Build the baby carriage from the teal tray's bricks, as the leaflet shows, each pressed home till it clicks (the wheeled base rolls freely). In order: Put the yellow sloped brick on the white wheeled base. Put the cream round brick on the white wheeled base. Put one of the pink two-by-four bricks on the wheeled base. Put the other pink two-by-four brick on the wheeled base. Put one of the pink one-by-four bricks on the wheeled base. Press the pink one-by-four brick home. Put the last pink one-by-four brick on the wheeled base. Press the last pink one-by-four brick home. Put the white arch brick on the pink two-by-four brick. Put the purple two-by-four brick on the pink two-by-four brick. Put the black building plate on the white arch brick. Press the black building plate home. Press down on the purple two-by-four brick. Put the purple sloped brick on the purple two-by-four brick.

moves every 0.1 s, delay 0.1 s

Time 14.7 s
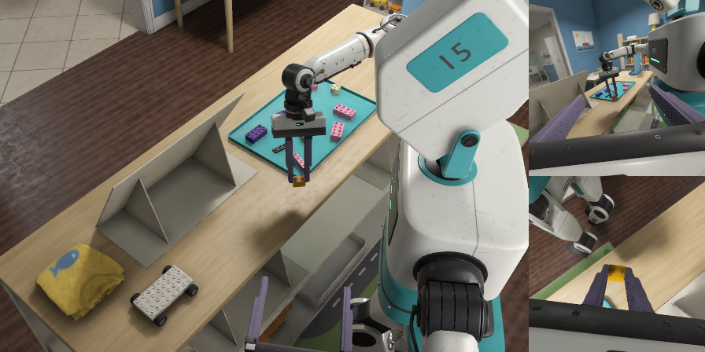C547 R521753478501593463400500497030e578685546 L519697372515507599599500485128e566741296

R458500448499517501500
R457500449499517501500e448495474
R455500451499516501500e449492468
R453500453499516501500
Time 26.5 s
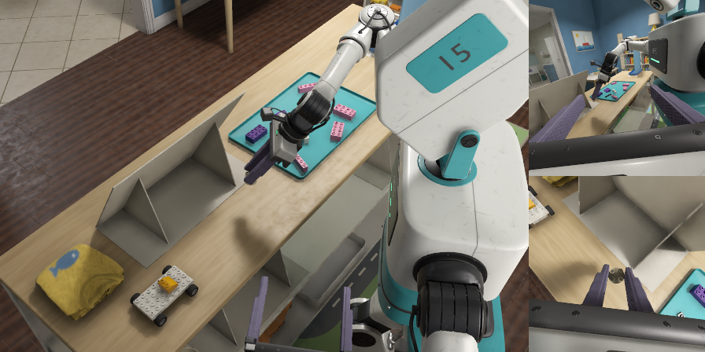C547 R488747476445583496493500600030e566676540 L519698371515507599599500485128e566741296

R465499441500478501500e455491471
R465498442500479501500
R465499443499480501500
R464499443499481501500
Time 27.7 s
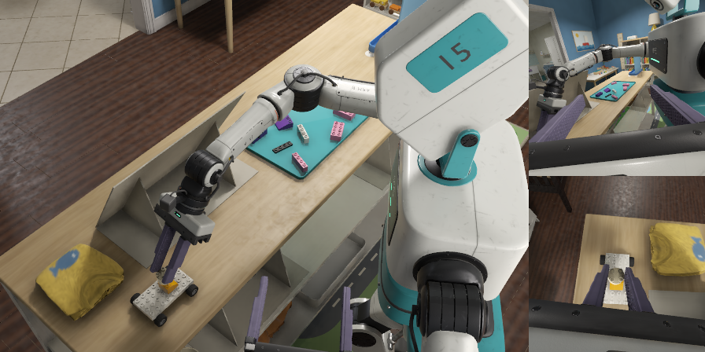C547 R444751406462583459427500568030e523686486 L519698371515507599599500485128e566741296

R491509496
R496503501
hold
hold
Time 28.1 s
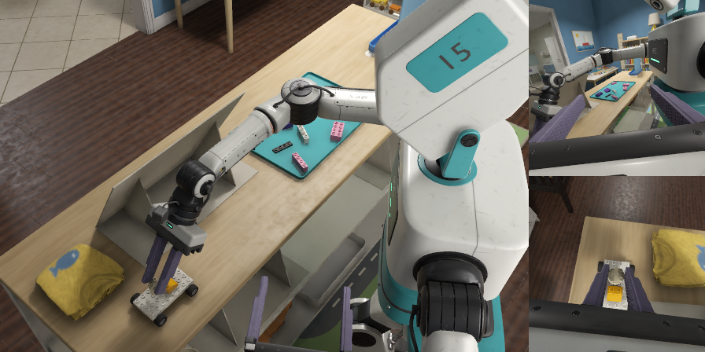C547 R442753405462583459426499567030e522688484 L519698371515507599599500485128e566741296

hold
hold
R499499501
hold
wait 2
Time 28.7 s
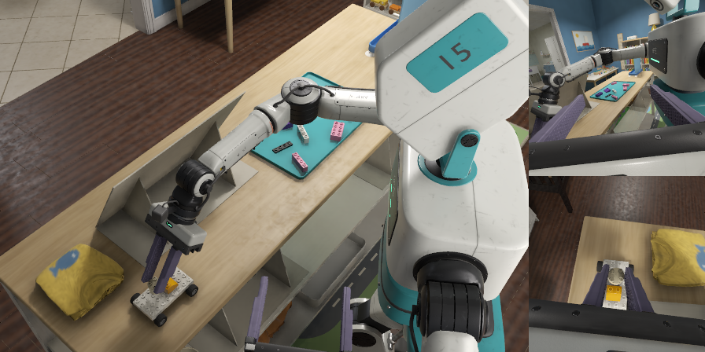C547 R441753405462583459426499567030e522688484 L519698371515507599599500485128e566741296

R500507500500501499500
R499513501500502499500
R500514501500502500500
R500512501
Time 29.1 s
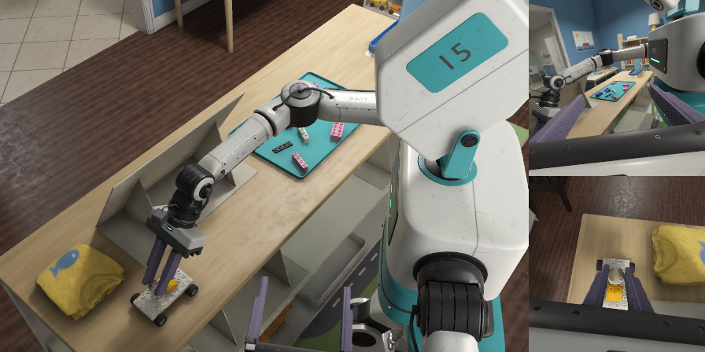C547 R441757405462583459428500569030e522690483 L519698371515507599599500485128e566741296

R500510501
R500508500
R501508500501500499500
R502510501
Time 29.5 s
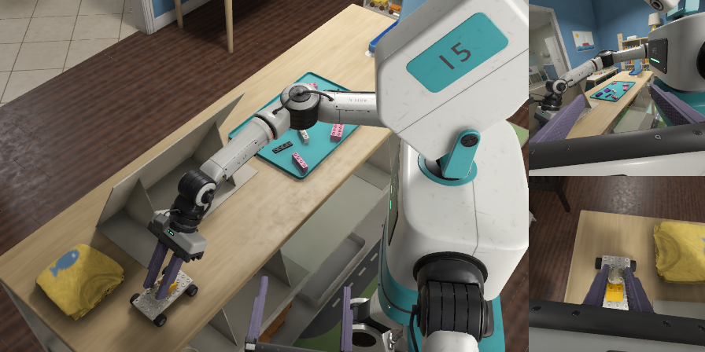C547 R441760406461583460428500569030e522691483 L519697372515507599599500485128e566741296

R503513501
R503516502502500498500
R503517502
hold
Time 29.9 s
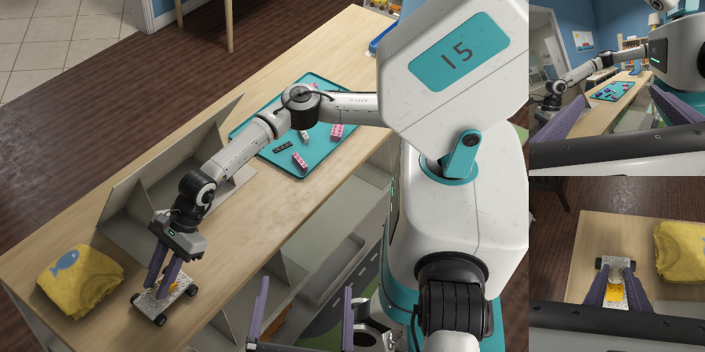C547 R441760406461582459428500569030e522692483 L520697372515507599599500485128e566741296

hold
R502510501502499498500
R501504500501499499500
R500499500
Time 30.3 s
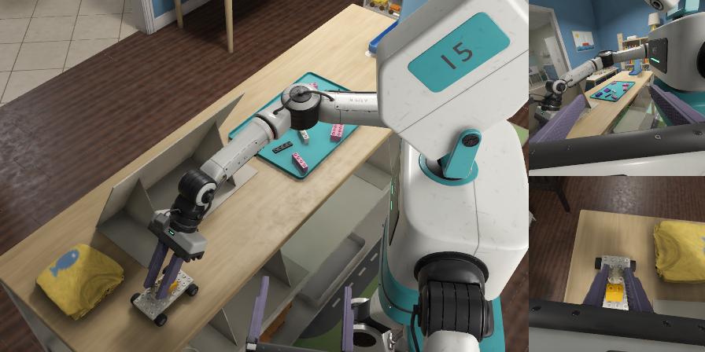C547 R441760406461583459428500569030e522692483 L519698371515507599599500485128e566741296

R500494500
R500493499500500500500
hold
hold
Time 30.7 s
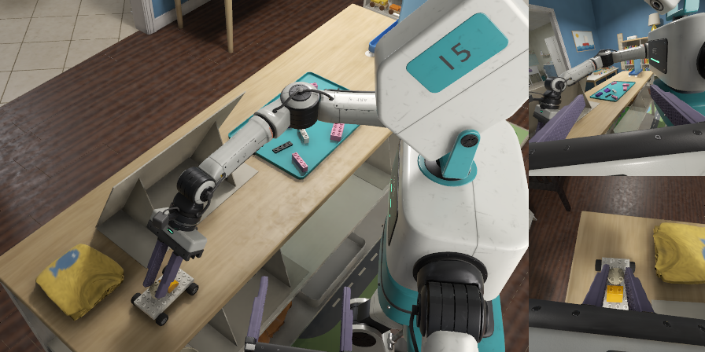C547 R441758406461583460428500569030e522690483 L519697371515507599599500485128e566741296

hold
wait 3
R501501499
hold
hold
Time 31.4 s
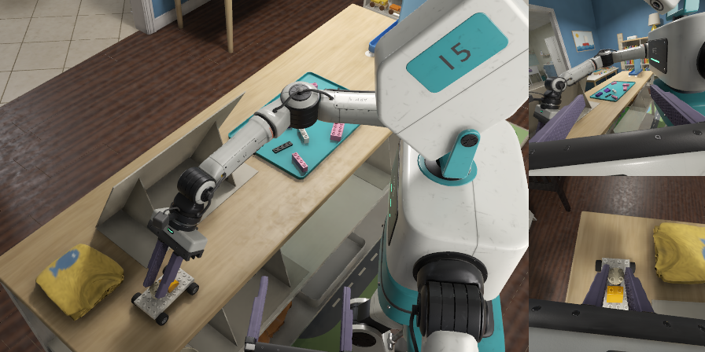C547 R441758405461583460428500569030e522690483 L519697371515507599599500485128e566741296

R500500500
hold
R500501501
R501504502
R502507502
R502508501
R501507500501500499500
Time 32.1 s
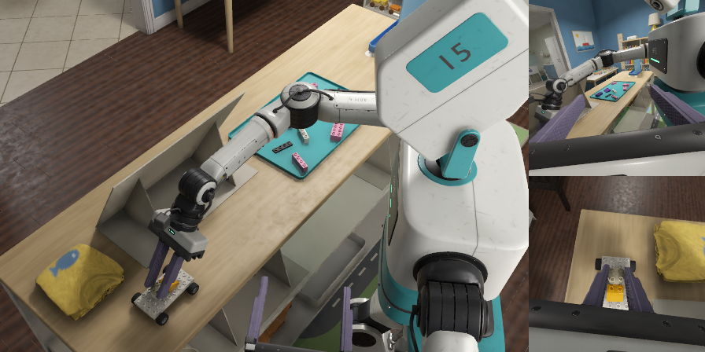C547 R442760406461583459428500569030e522691484 L519697372515507599599500485128e566741296

R502510501
R502512501
R503514501501500498500
R503514501
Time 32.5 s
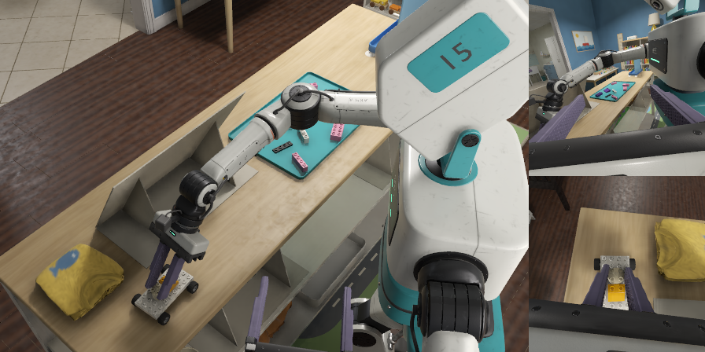C547 R442761406461583460428499569030e522692484 L519697372515507599599500485128e566741296

hold
hold
R503516502502500497500
R504518502503500496500
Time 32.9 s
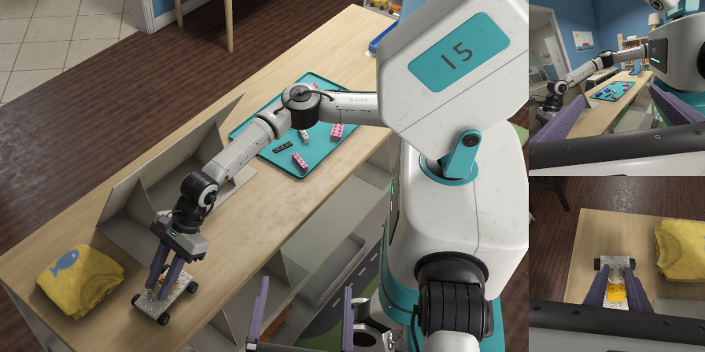C547 R442761406460582460428499569030e522692484 L520697372515507599599500485128e566741296

hold
hold
hold
R502514501501500498500
